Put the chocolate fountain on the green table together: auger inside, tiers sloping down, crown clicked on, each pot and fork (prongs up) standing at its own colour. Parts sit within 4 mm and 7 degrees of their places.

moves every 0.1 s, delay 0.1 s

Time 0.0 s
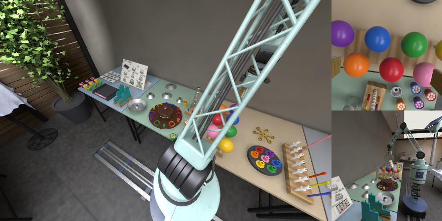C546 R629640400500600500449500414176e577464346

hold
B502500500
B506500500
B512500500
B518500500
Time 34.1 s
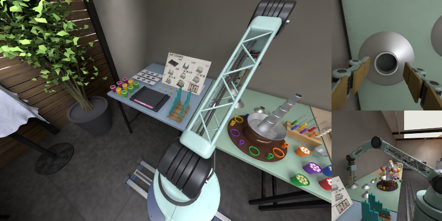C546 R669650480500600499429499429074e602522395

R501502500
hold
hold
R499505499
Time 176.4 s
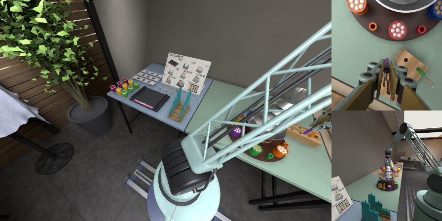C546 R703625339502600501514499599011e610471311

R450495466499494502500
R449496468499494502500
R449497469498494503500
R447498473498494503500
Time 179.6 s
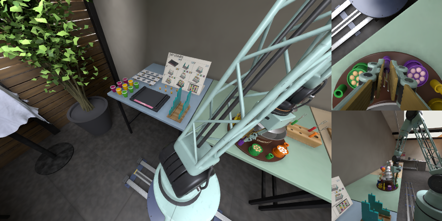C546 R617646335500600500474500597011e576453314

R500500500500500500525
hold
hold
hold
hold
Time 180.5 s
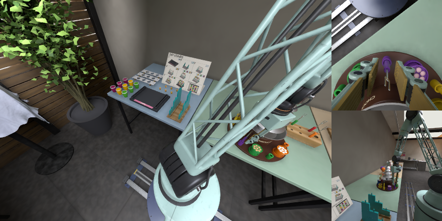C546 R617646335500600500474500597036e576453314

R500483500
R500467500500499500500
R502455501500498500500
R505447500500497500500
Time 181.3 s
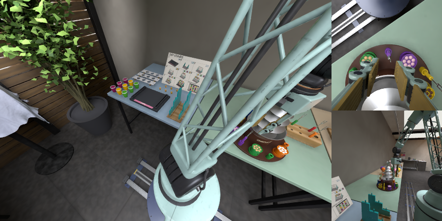C546 R620617334500600500469500595036e551443300

R532458482499495500500
R538464479499495500500
R541470479499495500495
R548477485499495500500
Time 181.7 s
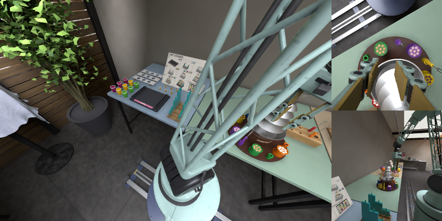C546 R633599327500600501462499592036e547441294

R551482491498494500492
R555490499498494499500
R555496506499495499497
R555503514499495498500
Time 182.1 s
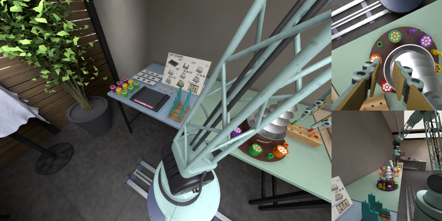C546 R653591323498600501454499589028e558444295

R553508521499494498500
R549514527500494498500
R546517529500495498500
R544519532500495498500
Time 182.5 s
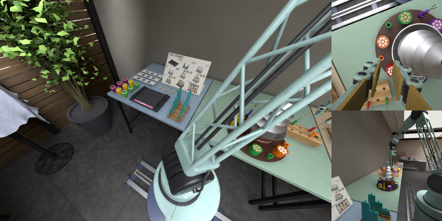C546 R674593331498600499448499585025e577451301

R543520534501495498500
R541522534501495498500
R540522534501495498500
R540523536501495498500
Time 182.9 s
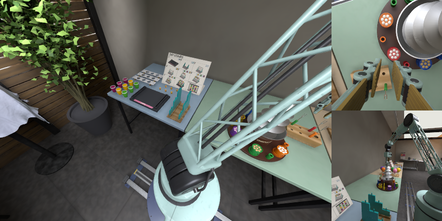C546 R692600344498600499442500581025e595462310

R539524536502495498500
R538525534502495497500
R535526532502495497500
R527525526501495498500
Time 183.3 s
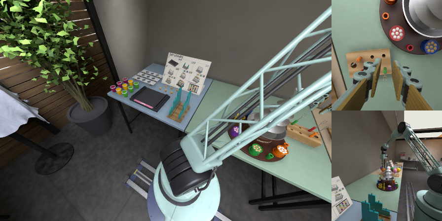C546 R708610358498600499436500577025e611474320

R520524518501496498500
R511519510
R505514505502498498500
R501507502
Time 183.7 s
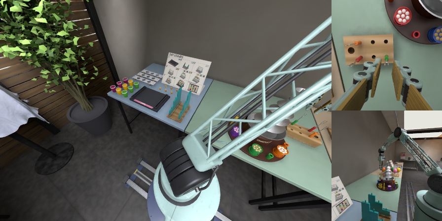C546 R717619366498600498432500573025e620484326

hold
hold
hold
R500507500
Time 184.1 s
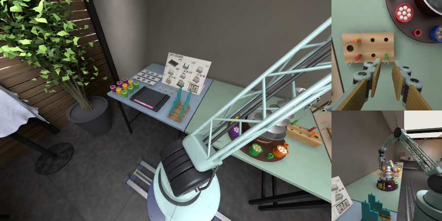C546 R717621367500600500431500572025e620484326

R500514499
R500526499
R500534500
R500540501
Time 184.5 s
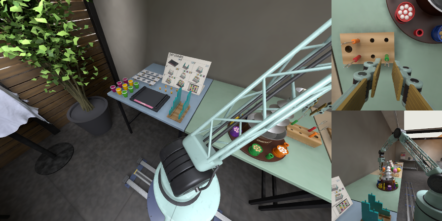C546 R717626366500600500431500572025e622485327

R500539500
R500533500
R500527500
R499519500
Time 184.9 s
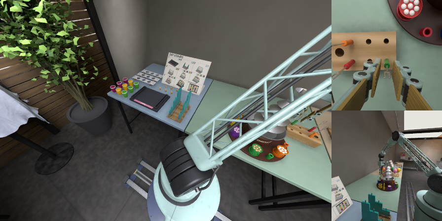C546 R717643367499600500431500572025e628493329

R500512500
hold
hold
R500500500
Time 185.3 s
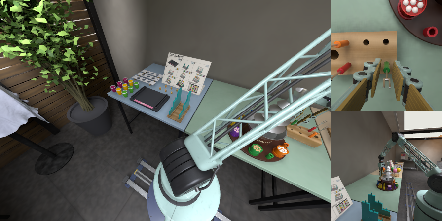C546 R717648367500600500431500572025e629494330

R500500500500500500475
hold
hold
hold
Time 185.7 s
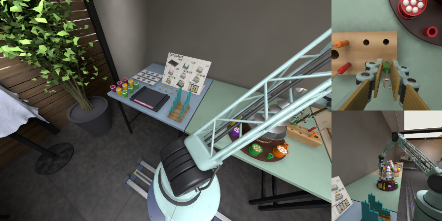C546 R717648367500600500431500572012e629494330

hold
hold
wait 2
R500492500
R500483500
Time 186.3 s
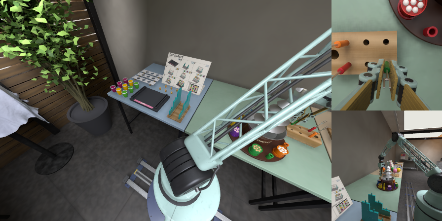C546 R717647366500600500431500572011e628494329

R500474500
R499471499
R495468495500498500500
R490466488500495500500
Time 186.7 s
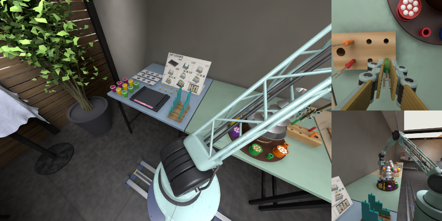C546 R716635366500600500430500572011e623488327

R480470477500493501500
R472477467499492501500
R466484460499493501500
R462488458499493501500
